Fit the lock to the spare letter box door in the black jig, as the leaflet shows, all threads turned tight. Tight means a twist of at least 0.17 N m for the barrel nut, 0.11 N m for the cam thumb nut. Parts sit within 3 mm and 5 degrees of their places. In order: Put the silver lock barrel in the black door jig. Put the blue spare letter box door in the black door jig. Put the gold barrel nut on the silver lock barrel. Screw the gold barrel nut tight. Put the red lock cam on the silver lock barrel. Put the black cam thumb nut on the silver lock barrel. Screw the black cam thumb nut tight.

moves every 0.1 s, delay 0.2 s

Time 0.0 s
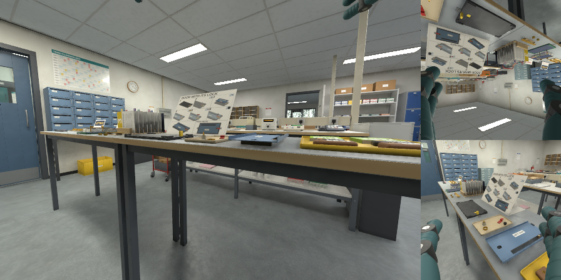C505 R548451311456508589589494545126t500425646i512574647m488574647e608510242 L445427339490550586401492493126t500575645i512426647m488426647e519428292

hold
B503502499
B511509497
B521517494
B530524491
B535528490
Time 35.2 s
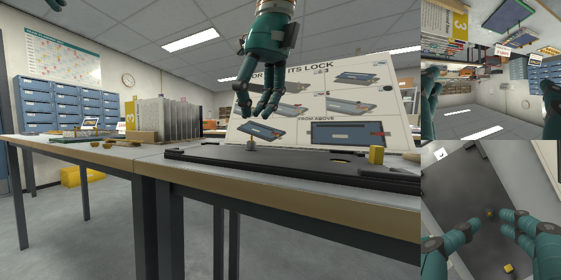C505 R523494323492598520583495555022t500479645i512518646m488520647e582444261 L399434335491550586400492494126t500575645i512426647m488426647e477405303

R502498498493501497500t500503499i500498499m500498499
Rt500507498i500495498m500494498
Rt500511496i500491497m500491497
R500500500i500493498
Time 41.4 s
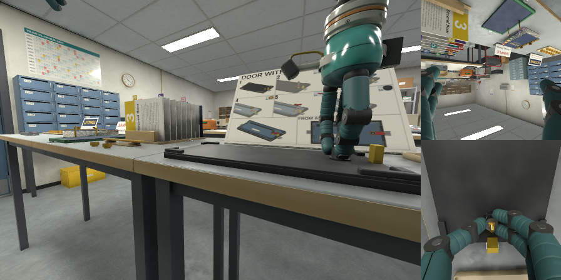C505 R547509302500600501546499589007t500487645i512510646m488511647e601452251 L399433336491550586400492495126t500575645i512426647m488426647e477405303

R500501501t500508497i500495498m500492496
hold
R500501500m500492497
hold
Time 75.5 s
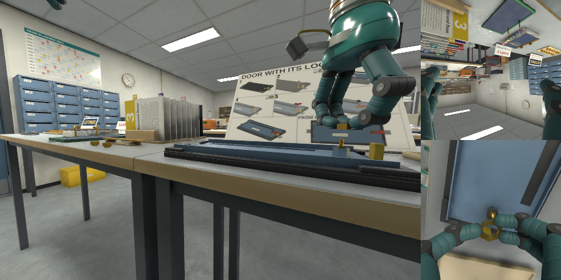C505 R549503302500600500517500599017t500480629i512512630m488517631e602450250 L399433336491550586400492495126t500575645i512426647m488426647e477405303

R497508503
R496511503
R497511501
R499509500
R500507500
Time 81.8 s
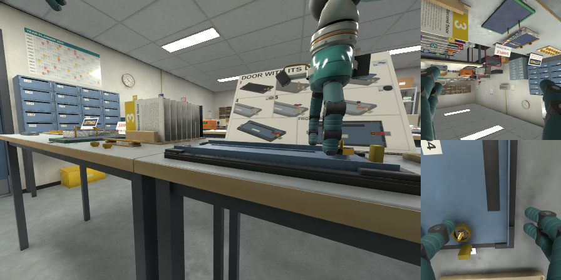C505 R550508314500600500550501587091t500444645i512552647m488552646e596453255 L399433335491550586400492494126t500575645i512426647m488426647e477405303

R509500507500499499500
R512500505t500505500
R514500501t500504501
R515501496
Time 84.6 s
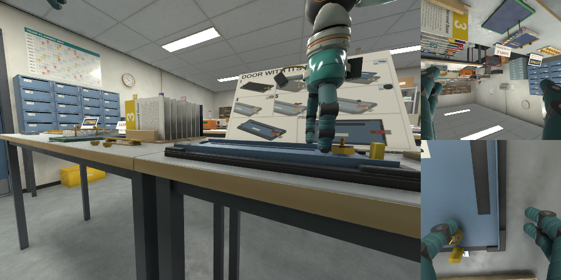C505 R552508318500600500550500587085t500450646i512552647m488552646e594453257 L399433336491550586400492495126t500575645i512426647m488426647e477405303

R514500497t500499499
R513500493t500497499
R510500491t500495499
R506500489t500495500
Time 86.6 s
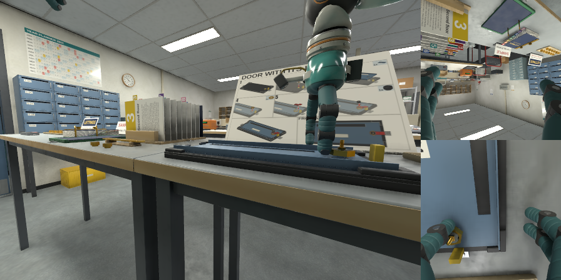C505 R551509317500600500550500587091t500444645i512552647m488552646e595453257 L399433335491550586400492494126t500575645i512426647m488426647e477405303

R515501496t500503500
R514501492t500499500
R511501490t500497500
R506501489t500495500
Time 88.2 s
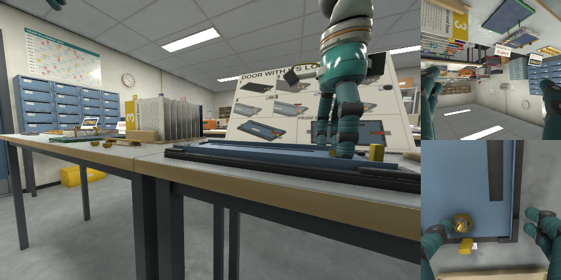C505 R553509310500600500549500587094t500441645i512552647m488552646e599454253 L399433336491550586400492495126t500575645i512426647m488426647e477405303

R500500501t500507501
R499500503t500507501
R497501504t500508500
R496501505
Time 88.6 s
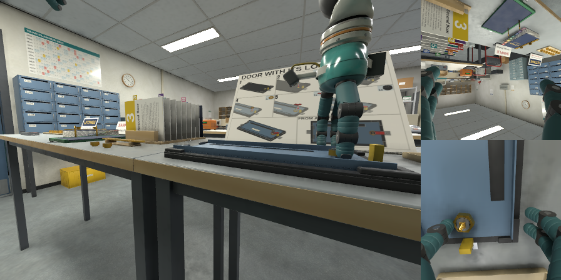C505 R552509311500600500549500587092t500443645i512552647m488552646e599454253 L399433335491550586400492495126t500575645i512426647m488426647e477405303

R496501506t500509500e495497503
R497501506t500509501
R498500506
R500500506t500508501
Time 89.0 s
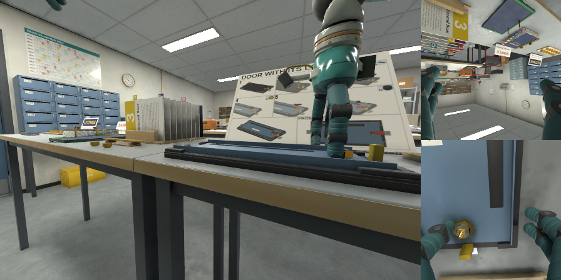C505 R550509312500600500549500587090t500445645i512552647m488552646e598454255 L399433336491550586400492495126t500575645i512426647m488426647e477405303

R502501507
R503501507t500507500
R503501506
R503500506t500507500
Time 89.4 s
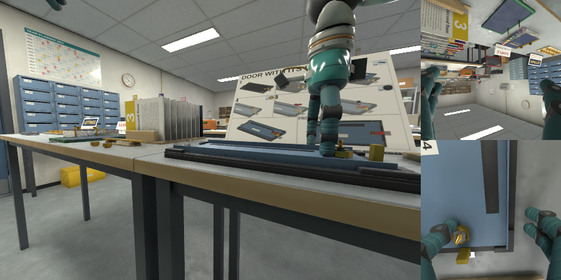C505 R550509315500600500550500587088t500447646i512552647m488552646e595454256 L399433336491550586400492494126t500575645i512426647m488426647e477405303

R504500505
R505500504
R506500503t500501500
R506501503
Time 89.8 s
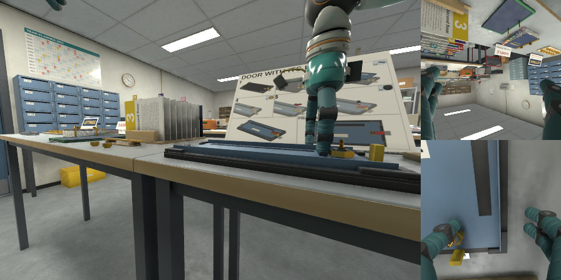C505 R551509317500600500550500587083t500452645i512552647m488552646e595454257 L399433336491550586400492495126t500575645i512426647m488426647e477405303

R506501503t500498500
R506500502
R506500500t500497500
R506500499t500496500
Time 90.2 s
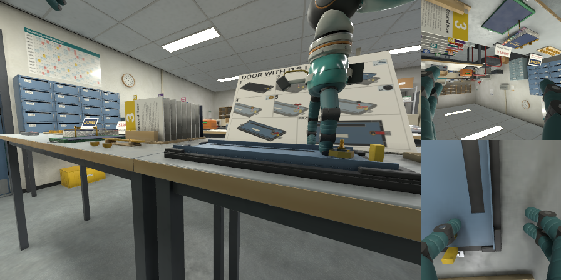C505 R553509318500600500550500587083t500452646i512552647m488552646e595454257 L399433336491550586400492495126t500575645i512426647m488426647e477405303

R506500498t500495500
R507500498t500494500
R506500498t500494500
R505501497t500494500
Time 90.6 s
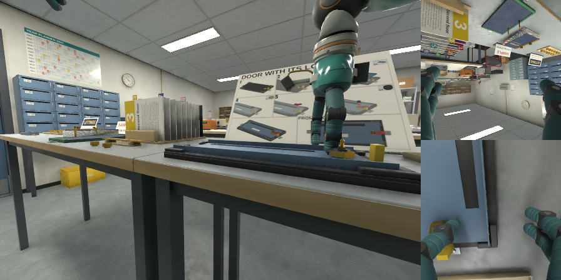C505 R555509318500600500550500587084t500450646i512552647m488552646e596454256 L399433336491550586400492495126t500575645i512426647m488426647e477405303

R504501495
R503500494t500495499
R503501494
R503501494t500494499
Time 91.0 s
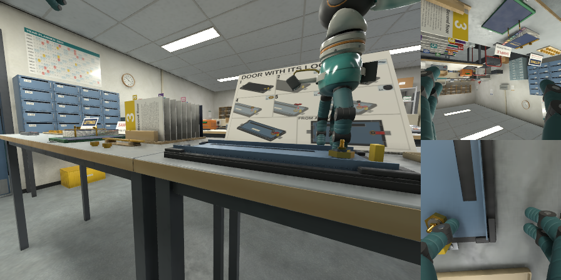C505 R558509317500600500550500587086t500449646i512552647m488552646e598454254 L399433336491550586400492495126t500575645i512426647m488426647e477405303

R502500494t500493499
R501500494
R499500493t500492499
R498500493
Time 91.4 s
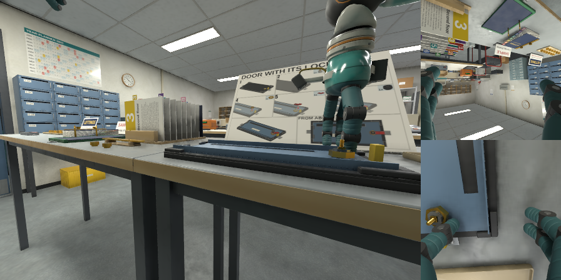C505 R559509315500600500550500587086t500449646i512552647m488552646e600454253 L399433336491550586400492495126t500575645i512426647m488426647e477405303

R497500493t500492499
R497500493
R496500495t500495500
R495500496
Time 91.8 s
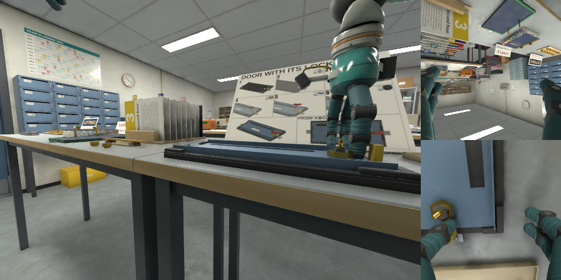C505 R559509313500600500549500587090t500445645i512552647m488552646e601454252 L399433336491550586400492495126t500575645i512426647m488426647e477405303

R494500496t500498500
R494500496t500499500
R494500497t500501500
R494500498
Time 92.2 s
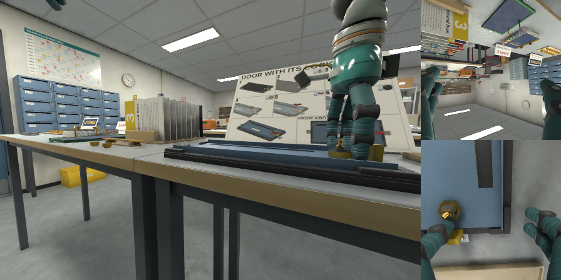C505 R558510311500600500549500587092t500443645i512552647m488552646e602454251 L399433336491550586400492495126t500575645i512426647m488426647e477405303

R493500499t500502500
R493500500t500502500e497495501
R493500501t500503500e496497503
R493500502e497499502
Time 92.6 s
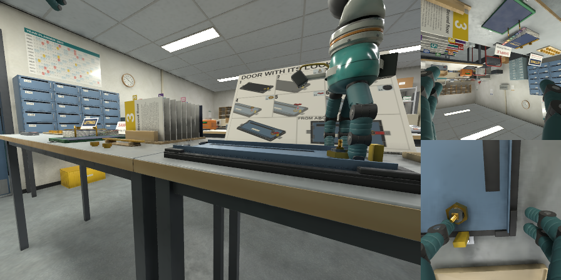C505 R556510310500600499549500587091t500444645i512552647m488552646e601454251 L399433336491550586400492495126t500575645i512426647m488426647e477405303

R493500503t500504500
R493500503
R494499504t500505501
R496499505
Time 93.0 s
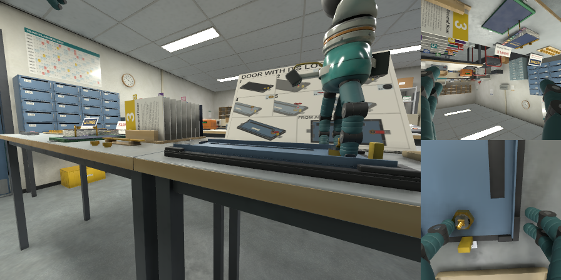C505 R553509310500600499549501587091t500444645i512552647m488552646e600453253 L399432336491550586400492495126t500575645i512426647m488426647e477405303

R496500506t500505501
R496500506t500506501
R497500506
R498500507t500507500
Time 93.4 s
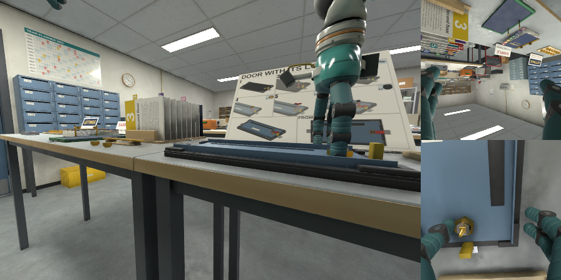C505 R551509312500600499549501587091t500444645i512552647m488552646e598453254 L399433336491550586400492495126t500575645i512426647m488426647e477405303

R500500507t500507500
R501500507t500507500
R502500507t500507500
R503500507
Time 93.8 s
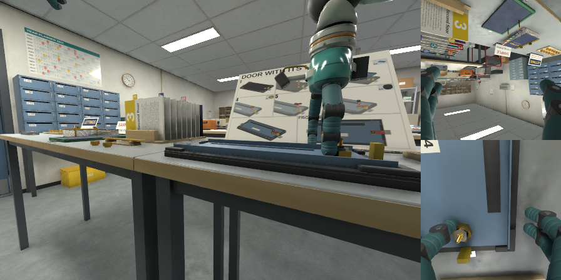C505 R550509314500600500550501587089t500445645i512552647m488552646e596453256 L399433336491550586400492494126t500575645i512426647m488426647e477405303

R503500506
R505500505
R506500504
R506500504
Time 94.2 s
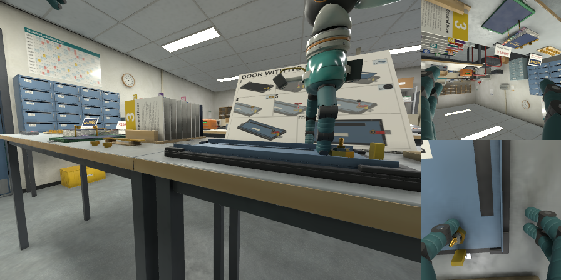C505 R550509316500600500550500587086t500449645i512552647m488552646e595453257 L399433336491550586400492495126t500575645i512426647m488426647e477405303

R506501503t500501500
R506501503
R507500502t500499500
R506500500t500498500
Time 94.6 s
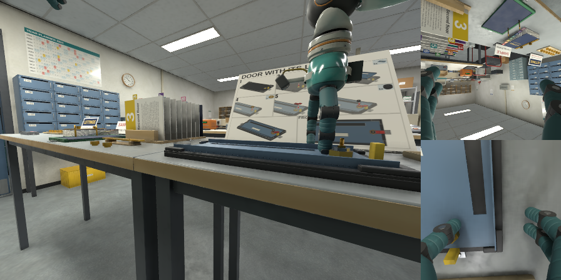C505 R552509318500600500550500587083t500451645i512552647m488552646e595454257 L399433336491550586400492495126t500575645i512426647m488426647e477405303

R506500499t500496500
R507500498
R507500498t500495500
R506500498t500494500
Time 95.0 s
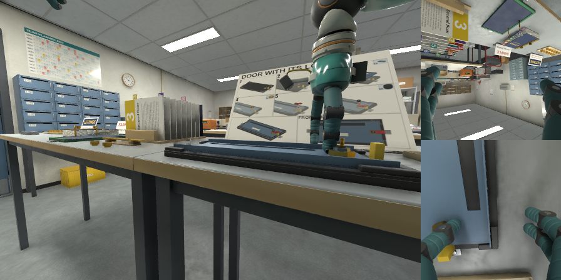C505 R555509318500600500550500587083t500451645i512552647m488552646e595454257 L399433336491550586400492495126t500575645i512426647m488426647e477405303

R505500497t500494500
R504500495t500494500
R503500494t500494500
R503500494t500493500
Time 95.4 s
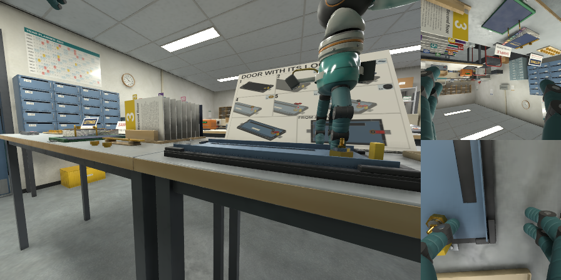C505 R557509318500600500550500587086t500449646i512552647m488552646e597454255 L399433336491550586400492495126t500575645i512426647m488426647e477405303

R503501494
R503501494t500492499
R501501494
R499501493t500491499
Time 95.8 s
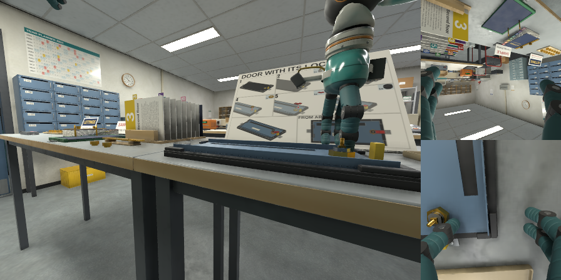C505 R559509316500600500550500587085t500450646i512552647m488552646e599454254 L399433336491550586400492495126t500575645i512426647m488426647e477405303

R498501493
R497501493
R497500493
R495500494t500493498
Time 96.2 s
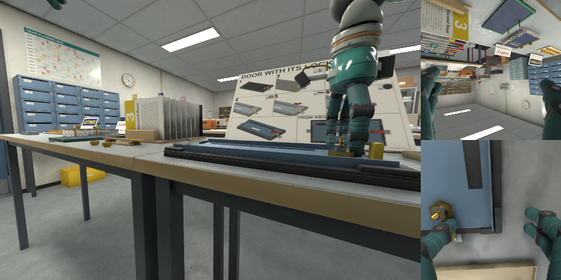C505 R560509313500600500549500587088t500447646i512552647m488552646e601454252 L399433336491550586400492495126t500575645i512426647m488426647e477405303

R494500496
R494500497e500497499
R495500497t500501500e500497499
R495500497e499497500
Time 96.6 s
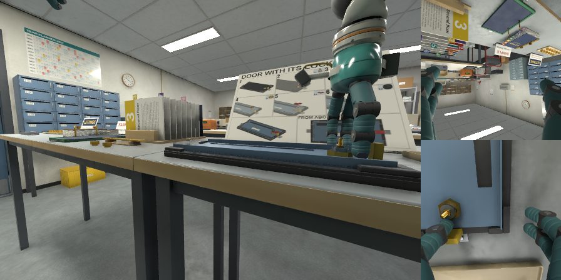C505 R558509311500600500549500587095t500440644i512552647m488552646e602454251 L399433336491550586400492495126t500575645i512426647m488426647e477405303

R495501497t500505501
R495500499t500506501
R494500501t500506501
R493500502t500505501
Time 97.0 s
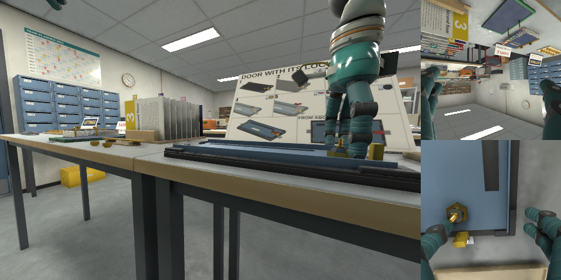C505 R556509310500600500549500587092t500443645i512552647m488552646e601453251 L399433336491550586400492495126t500575645i512426647m488426647e477405303

R493500502t500505501
R493500503t500506500
R492500504
R493500506t500506500
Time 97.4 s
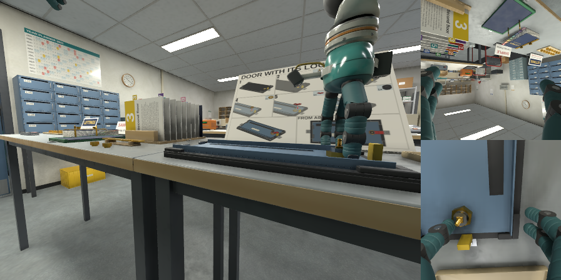C505 R554509310500600499549501587090t500445645i512552647m488552646e600453252 L399433336491550586400492495126t500575645i512426647m488426647e477405304

R495500507t500507501
R497501507
R497501506t500507501
R498500506
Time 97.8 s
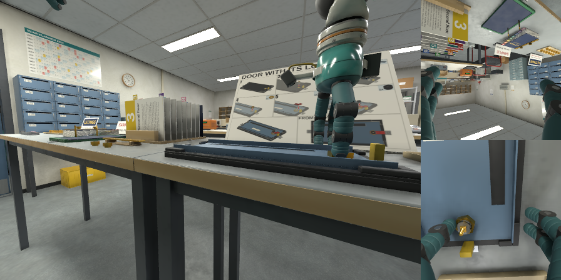C505 R551509311500600499549501587090t500445645i512552647m488552646e598453254 L399433336491550586400492495126t500575645i512426647m488426647e477405303

R499500507t500507501
R501500507
R502501508t500508500
R503501508t500509500
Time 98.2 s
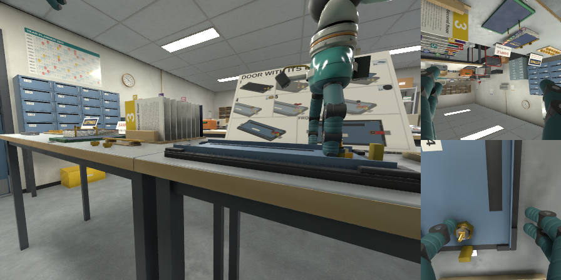C505 R550509313500600499549501587090t500445645i512552647m488552646e596453256 L399433336491550586400492494126t500575645i512426647m488426647e477405303

R503501507t500509500
R503501506
R505500504t500503500
R506500504
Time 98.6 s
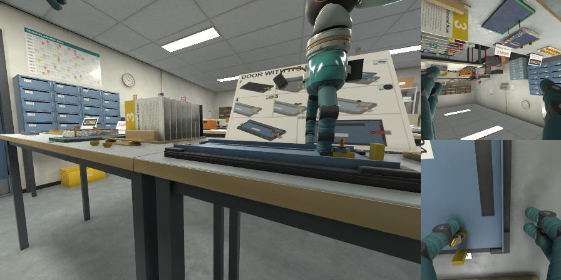C505 R550509316500600500550501587083t500452645i512552647m488552646e595454257 L399433336491550586400492495126t500575645i512426647m488426647e477405303

R506501503t500499500
R506501503t500497500
R507501503t500497500
R508500501t500498500
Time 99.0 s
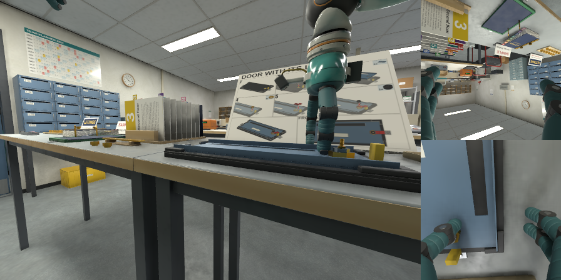C505 R552509318499600500550501587083t500451645i512552647m488552646e594454257 L399433336491550586400492495126t500575645i512426647m488426647e477405303

R509500499t500499501
R501500500500500500500
R500500499500499499500
hold
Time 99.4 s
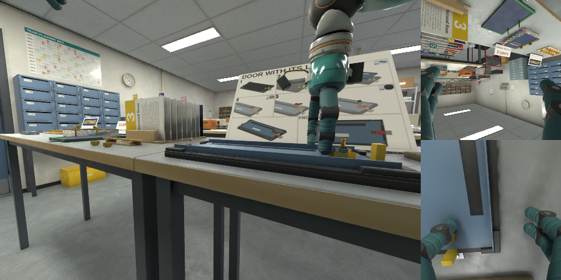C505 R553509319499600500551500586089t500446646i512552647m488552646e595454257 L399433336491550586400492495126t500575645i512426647m488426647e477405303

hold
hold
hold
R500498499499497499500t500503499i500499499m500497500
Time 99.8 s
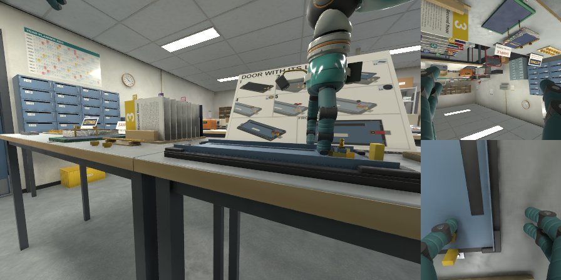C505 R552509319500600500551500586088t500447646i512552647m488552646e594454257 L399433336491550586400492495126t500575645i512426647m488426647e477405303

R498494498499496499500t500510496i500491498m500489496
R495492496500495499500t500511494i500489496m500487494
R491492494500493500500t500509494i500488492m500487489
R490496491500492500500t500506493i500486485m500487487
R490499489500492500500t500510490i500488487m500489490
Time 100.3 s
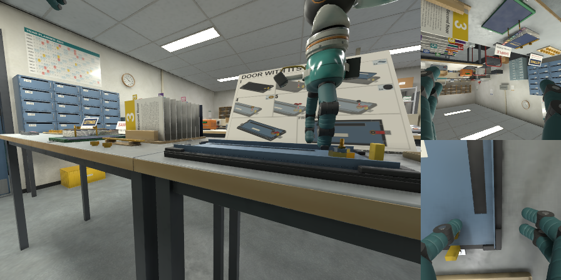C505 R551507318501600500547500588071t500455643i512546645m488543644e594453257 L399433336491550586400492495126t500575645i512426647m488426647e477405303

R492500487500491500500t500511490i500489492m500491495
R495500486500491500500i500497497m500497498
R498500487500491500500i500496500m500497500
R501500487499492500500t500503499i500497500
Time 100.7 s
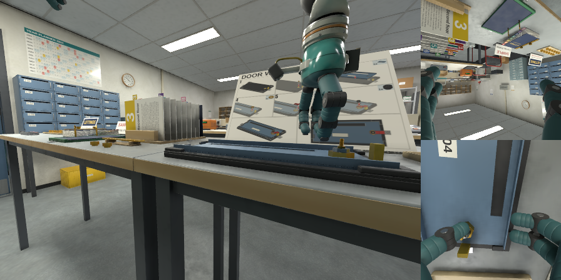C505 R547506313501600500535500594045t500467633i512530631m488529631e594452257 L399433336491550586400492495126t500575645i512426647m488426647e477405303

R503501488499491500500t500495505i500498500m500498500
R505503489500491500500t500502501i500499500
R505504491500492500500
R503506493500492500500
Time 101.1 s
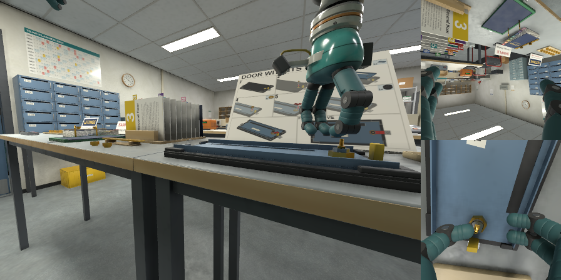C505 R547506307501600500522500597038t500471630i512526631m488526631e598453254 L399433336491550586400492495126t500575645i512426647m488426647e477405303

R501506494499492500500e504502497
R499506495499493500500t500501499e501500499
R498506495500495500500
R498507495
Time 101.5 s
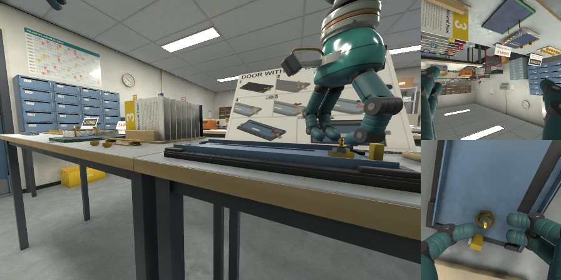C505 R548508304501600500510500599036t500473630i512526631m488526631e601454252 L399433336491550586400492495126t500575645i512426647m488426647e477405303

R499506497500499500500
R500506499
R501504500
hold
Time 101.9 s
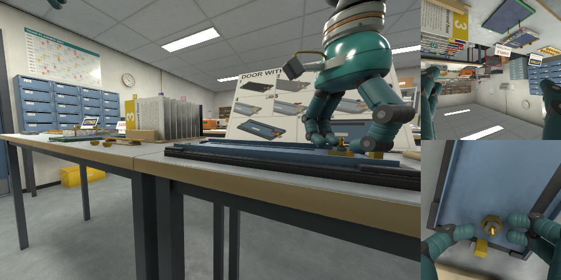C505 R548511302501600500505500600035t500473630i512526631m488526631e601455252 L399432336491550586400492495126t500575645i512426647m488426647e477405303

hold
hold
R499500501500492501500
R498501501501483501500
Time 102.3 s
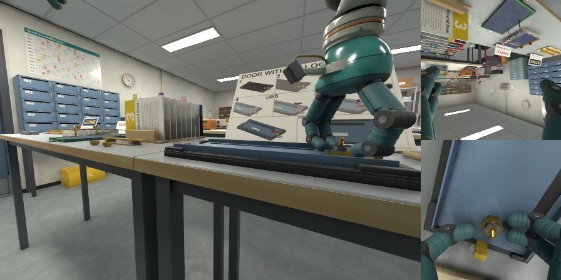C505 R548512302501600500505500600035t500473630i512526631m488526631e602455252 L399432336491550586400492495126t500575645i512426647m488426647e477405303

R498502500501479500500
R499502499500478500500
R500502499500477500500
R501502500500479500500t500504500i500496500m500495500
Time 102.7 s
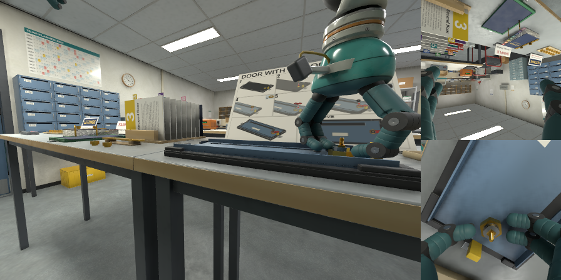C505 R547512302500600500480500598035t500473630i512526631m488526631e602457252 L399432336491550586400492495126t500575645i512426647m488426647e477405303

R501501500500487500500i500495500
Rt500504500i500495500m500495500
Rt500503500i500495500m500495500
Ri500495500m500495500
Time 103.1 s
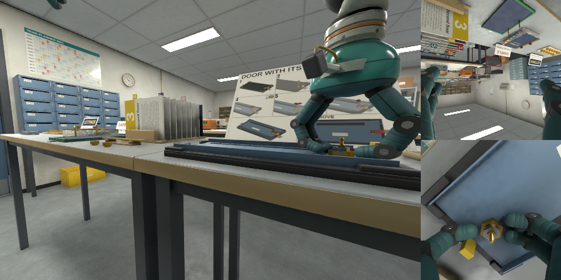C505 R548513302500600500457500590029t500476629i512523631m488522631e602458252 L399432336491550586400492495126t500575645i512426647m488426647e477405303

Rt500502500i500495500m500495500
Rt500503500i500495500m500499500
Rt500504500i500495500
Rt500504500i500495500
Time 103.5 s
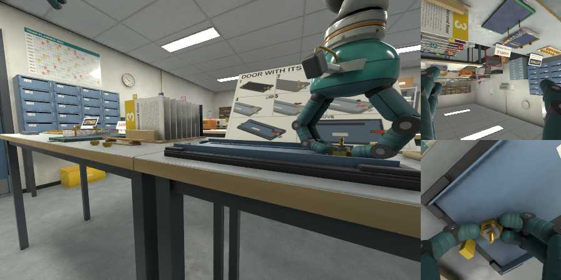C505 R548513302500600500457500590021t500479630i512517631m488518631e602458252 L399432336491550586400492495126t500575645i512426647m488426647e477405303

Rt500499500i500495500
Rt500502499i500498499m500497499
Rt500507496i500494496m500492496
Rt500512493i500491494m500489494
R500500500t500510495i500493496m500492496
Rt500510495i500492496m500491496
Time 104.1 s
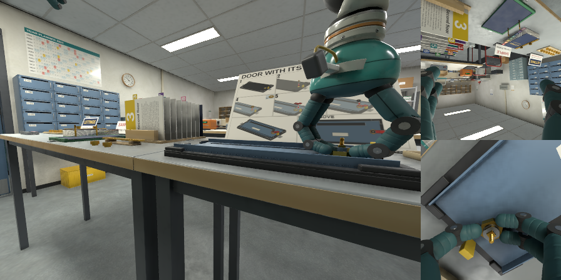C505 R548513302500600500457500590017t500481629i512513631m488517630e602458252 L399432336491550586400492495126t500575645i512426647m488426647e477405303

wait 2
R500500500500506500500e499496500
R500500500500513500500
R500500500500516500500
R500500500500516500500t500511494i500492495m500490495
R501500501500515500500t500512494i500491495m500488495
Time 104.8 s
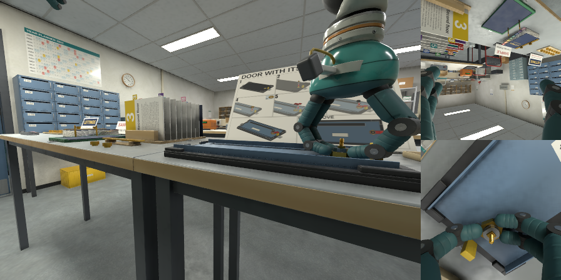C505 R547513302500600500466500594016t500481629i512512631m488517631e602458252 L399433336491550586400492494126t500575645i512426647m488426647e477405303

R501500501500515500500t500513493i500491494m500487494
R501500501500516500500
R501500500500515500500
R501500500500510500500
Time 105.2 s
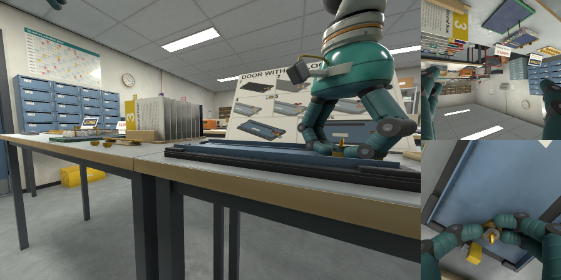C505 R547513302500600500488500599015t500482629i512511630m488518631e602457252 L399433336491550586400492494126t500575645i512426647m488426647e477405303

hold
hold
R501500500500505500500
R501500500500509500500
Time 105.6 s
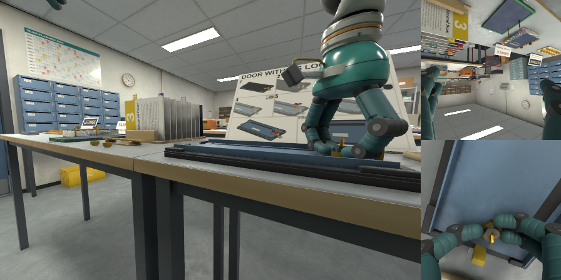C505 R547513302500600500502500600015t500482629i512511630m488518631e602457252 L399433336491550586400492495126t500575645i512426647m488426647e477405303

R501500500500510500500
R502500501500510501500e502496498
hold
R502500500500503500500
